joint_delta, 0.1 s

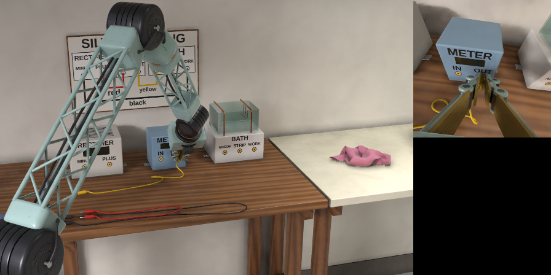R joints 11 46 98 -82 -28 -129, 1048 -37 67, 65 35 -67, 48 -88 0, 11. Torso joints 23. Base. Camera -991 -697 948, 90 24 -35, 26 -97 0

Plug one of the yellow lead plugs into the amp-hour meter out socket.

R499499496474505524516 B500500500
